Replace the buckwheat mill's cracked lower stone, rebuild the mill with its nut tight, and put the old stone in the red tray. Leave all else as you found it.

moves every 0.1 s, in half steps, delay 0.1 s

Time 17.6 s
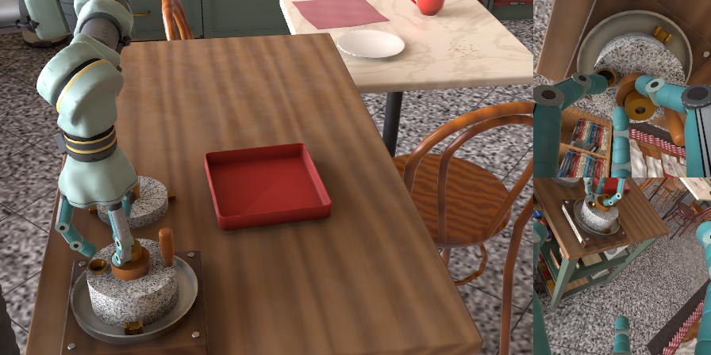C535 R410614347559539571577499437142t500418647i571541647m429541647e335647311 L447649423501600500537500593034t500522646i521487646m478484647e435592493

L556500529t500504501m501507499
L559500512m499514499
L549500492m503519498
L531498467m503514497
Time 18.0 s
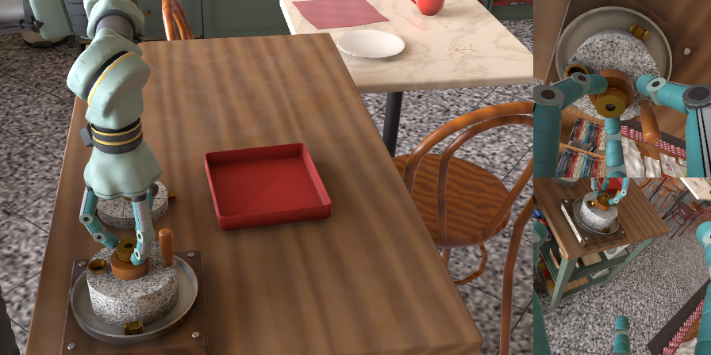C535 R411614347559539571577499437142t500418647i571541647m429541647e335647311 L455649427500600500537500593039t500525646i522487646m476479648e436593496

L514496451m500504500
L496498442i491500499m499499501
L479498446i484494499
L462498458i477491498
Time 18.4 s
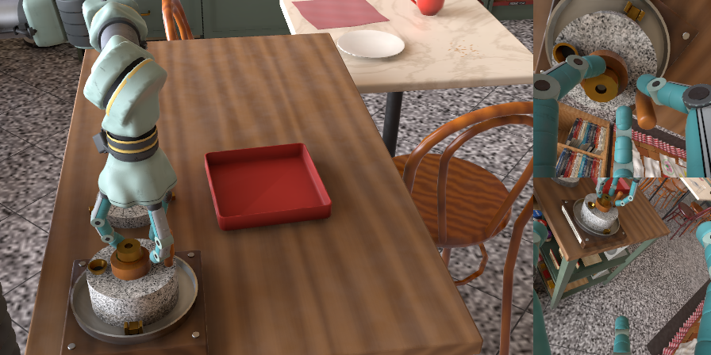C535 R411614348558539571578499437142t500418647i571541647m429541647e335647311 L459649422499600500538500593043t500525647i539496647m478490646e435594487

L455498484i479496496
L444496507i495499499
L440496527i503500501
L441496539t500490497
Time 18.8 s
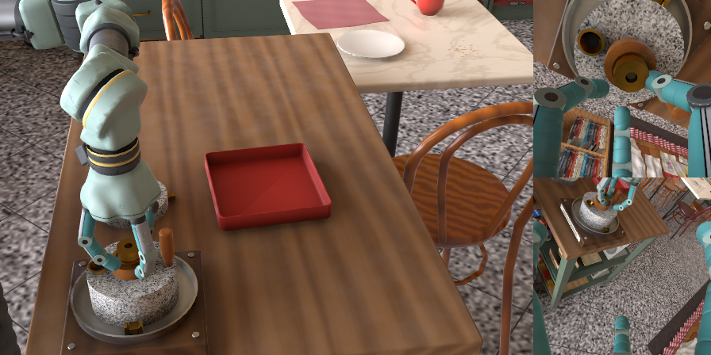C535 R412614346558539571577499437142t500418647i571541647m429541647e335647311 L455649417501600501537498593037t500534649i516486645m478488647e434592485

L463496544t500486497i504501501e507510548
L497498548t500488497e506510546
L524500546t500498500e506512535
L544500541t500502501m500503499e504512522
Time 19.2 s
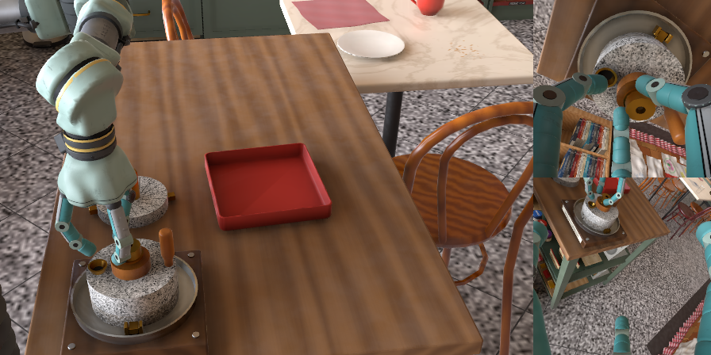C535 R410614347559539571577499437142t500418647i571541647m429541647e335647311 L447649423501600500537500593034t500523646i521488647m478484647e435592493

L556500529t500504501m501507499
L561500511m499514499
L552500493m502519498
L533498467m502514498
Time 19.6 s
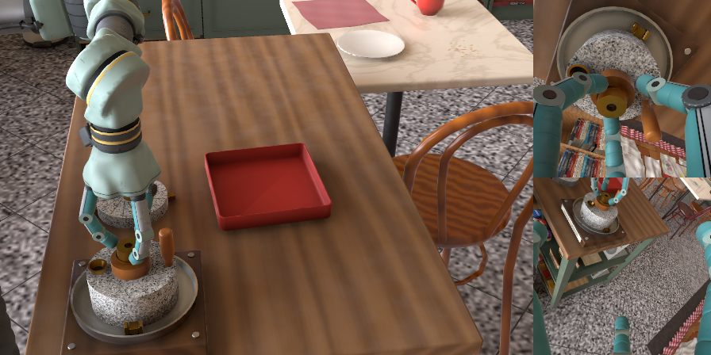C535 R411614347559539571577499437142t500418647i571541647m429541647e335647311 L455649427500600500537500593039t500525647i521488647m476478648e436594496

L512496452i496499499m500504500
L495498443i490497498m499499501
L477498447i483492498
L461498456i478489497
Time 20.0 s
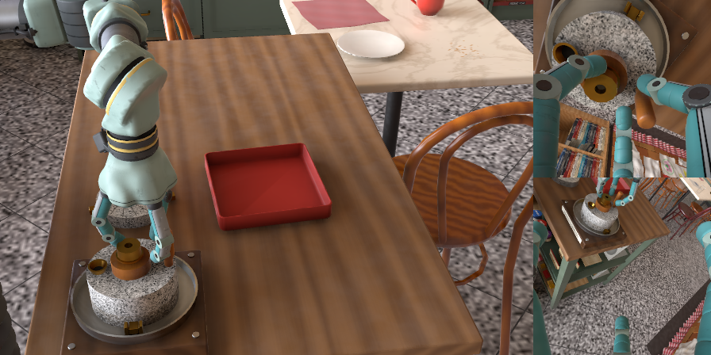C535 R411614348558539571578499437142t500418647i571541647m429541647e335647311 L459649422500600501538500593043t500525647i539497647m478489646e435595487

L454498482i480496496
L444496507i497500500
L440496527i503501501
L443498538t500489498
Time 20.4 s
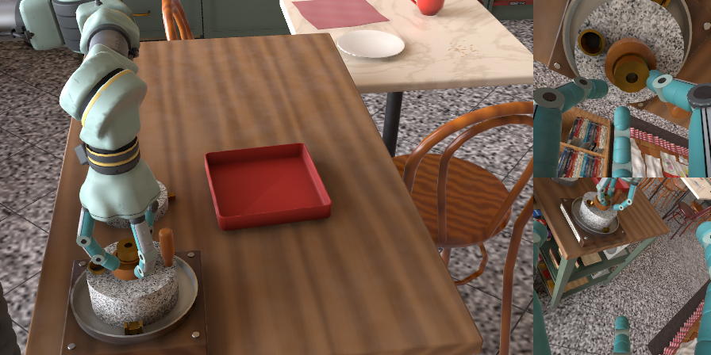C535 R412614346558539571577499437142t500418647i571541647m429541647e335647311 L455649417501600501537498593038t500534649i517486645m478488647e435593485

L466498545t500485497i503501501
L497498548t500488497
L525498548t500498499
L544500541t500503500
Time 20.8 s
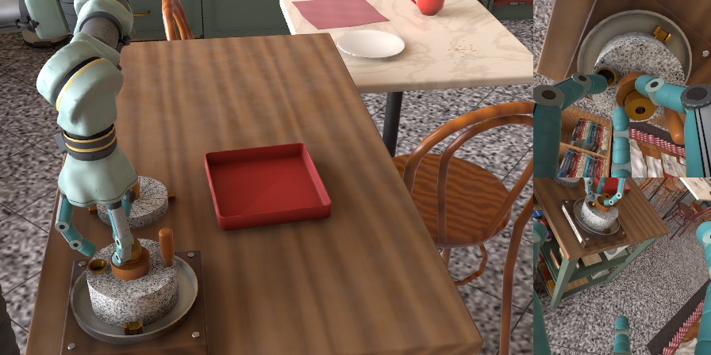C535 R410614347559539571577499437142t500418647i571541647m429541647e335647311 L447648423501600500537500593035t500522646i522487647m477483648e435592493

L554500530m502508499
L559500512m501515499
L548502490m504519497
L532498465m504513497
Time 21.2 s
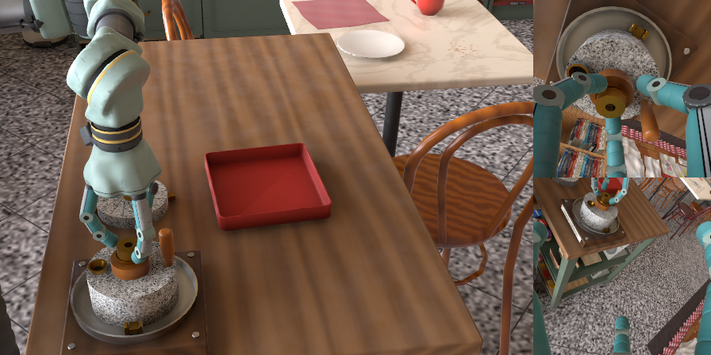C535 R411614347559539571577499437142t500418647i571541647m429541647e335647311 L455649427500600500537500593039t500525646i522487647m476480648e436593496

L513496449m500503499
L496498444i492500498m499499501
L477498447i485495498m499497501
L462498458i479491498
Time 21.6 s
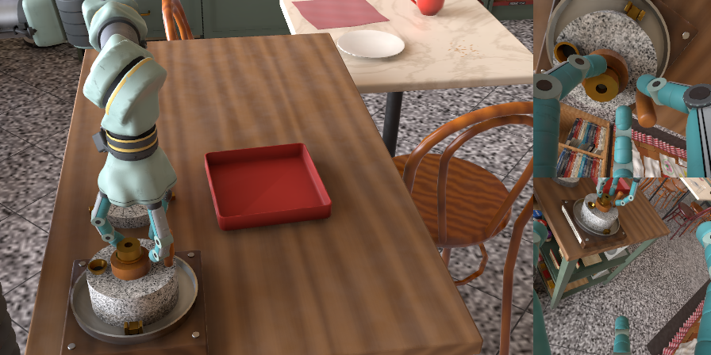C535 R411614348558539571578499437142t500418647i571541647m429541647e335647311 L459649422499600501538500593043t500525646i539497648m479490646e435594487

L456498483i480496496
L444496507t500499500i494497499
L452498525t500495499i501499500
L479498535t500490498i504500501
